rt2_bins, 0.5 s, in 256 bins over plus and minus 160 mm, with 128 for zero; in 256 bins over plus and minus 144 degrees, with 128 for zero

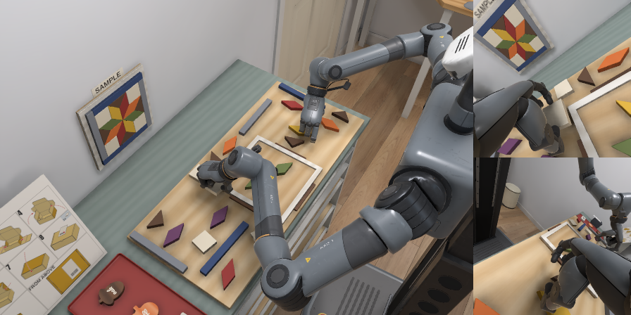R 422 -185 60, -1 0 -100, -18 98 0, 25, tips 17 18 108, 27 75 109, 6 44 75, -13 40 66. L 587 170 69, 0 1 -100, -100 -4 0, 28, tips 17 -17 108, 27 -76 109, 6 -45 64, -14 -43 57. Camera 132 831 1181, 31 -55 -77, -86 -50 1

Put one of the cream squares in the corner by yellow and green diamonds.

0 115 58 119 128 128 119 188 128 128 128 128 128 128 128 128 128 128 128 128 98 73 121 128 128 130 222 128 128 128 128 128 128 128 128 128 128 128 128
